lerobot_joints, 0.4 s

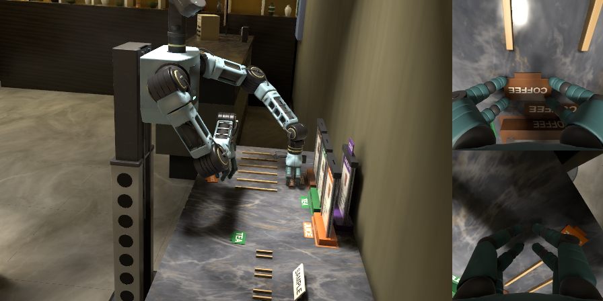R joints 31 3 -83 105 32 -103 -47, 229 79 66, 0 0 -100, -74 68 0, 14, tips 18 -15 131, 19 15 131, -19 15 131, -19 -15 132. L joints 74 34 -113 73 -95 56 134, 504 217 4, 0 0 -100, -2 100 0, 57, tips 18 37 119, 19 -36 119, -19 -36 119, -19 37 119. Torso joints 734. Base. Camera 396 -1622 782, -9 94 -34, 99 11 5
{"right_j1.pos": 31.2, "right_j2.pos": 3.3, "right_j3.pos": -83.2, "right_j4.pos": 105.1, "right_j5.pos": 32.2, "right_j6.pos": -103.3, "right_j7.pos": -47.0, "right_grip.pos": 12, "right_thumb_x.pos": 18.2, "right_thumb_y.pos": -14.9, "right_thumb_z.pos": 131.3, "right_index_x.pos": 18.6, "right_index_y.pos": 14.9, "right_index_z.pos": 131.0, "right_middle_x.pos": -18.6, "right_middle_y.pos": 15.1, "right_middle_z.pos": 131.2, "right_ring_x.pos": -18.6, "right_ring_y.pos": -15.2, "right_ring_z.pos": 131.6, "left_j1.pos": 74.3, "left_j2.pos": 33.8, "left_j3.pos": -112.8, "left_j4.pos": 73.0, "left_j5.pos": -95.0, "left_j6.pos": 56.2, "left_j7.pos": 134.4, "left_grip.pos": 51, "left_thumb_x.pos": 18.1, "left_thumb_y.pos": 36.9, "left_thumb_z.pos": 119.2, "left_index_x.pos": 18.6, "left_index_y.pos": -36.3, "left_index_z.pos": 118.8, "left_middle_x.pos": -18.6, "left_middle_y.pos": -36.4, "left_middle_z.pos": 118.9, "left_ring_x.pos": -18.6, "left_ring_y.pos": 36.7, "left_ring_z.pos": 119.3, "t1.pos": 733.9, "forward.pos": 0.0, "left.pos": 0.0, "turn_left.pos": 0.0}

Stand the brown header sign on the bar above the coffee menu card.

{"right_j1.pos": 31.2, "right_j2.pos": 3.3, "right_j3.pos": -83.3, "right_j4.pos": 105.3, "right_j5.pos": 32.2, "right_j6.pos": -103.4, "right_j7.pos": -46.9, "right_grip.pos": 12, "right_thumb_x.pos": 18.2, "right_thumb_y.pos": -14.2, "right_thumb_z.pos": 131.1, "right_index_x.pos": 18.6, "right_index_y.pos": 15.4, "right_index_z.pos": 130.9, "right_middle_x.pos": -18.6, "right_middle_y.pos": 15.5, "right_middle_z.pos": 131.0, "right_ring_x.pos": -18.6, "right_ring_y.pos": -15.4, "right_ring_z.pos": 131.5, "left_j1.pos": 77.4, "left_j2.pos": 36.6, "left_j3.pos": -112.3, "left_j4.pos": 78.0, "left_j5.pos": -95.1, "left_j6.pos": 58.7, "left_j7.pos": 136.0, "left_grip.pos": 38, "left_thumb_x.pos": 18.1, "left_thumb_y.pos": 29.7, "left_thumb_z.pos": 118.6, "left_index_x.pos": 18.6, "left_index_y.pos": -24.7, "left_index_z.pos": 116.7, "left_middle_x.pos": -18.6, "left_middle_y.pos": -24.8, "left_middle_z.pos": 116.8, "left_ring_x.pos": -18.6, "left_ring_y.pos": 24.5, "left_ring_z.pos": 117.0, "t1.pos": 733.8, "forward.pos": 0.0, "left.pos": -0.1, "turn_left.pos": 0.0}
